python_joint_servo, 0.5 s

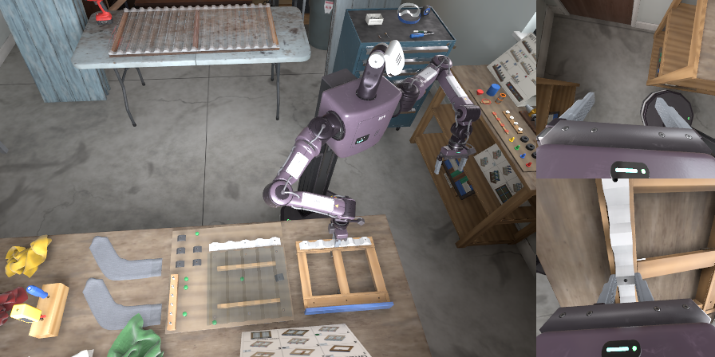R joints 68 63 -99 122 -67 -35 79, 363 -245 58, 18 -8 -98, 89 -41 20, 31. L joints 89 110 -95 132 -63 -4 90, 357 385 198, 35 -13 -93, -34 -94 0, 110. Torso joints 788. Base. Camera 734 -823 1404, -50 29 -82, 48 88 2
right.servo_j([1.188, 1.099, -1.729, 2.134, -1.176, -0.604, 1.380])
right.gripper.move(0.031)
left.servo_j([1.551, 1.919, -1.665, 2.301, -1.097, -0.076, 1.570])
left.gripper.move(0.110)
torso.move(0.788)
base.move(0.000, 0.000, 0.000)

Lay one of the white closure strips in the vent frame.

right.servo_j([1.193, 1.082, -1.715, 2.097, -1.202, -0.526, 1.375])
right.gripper.move(0.000)
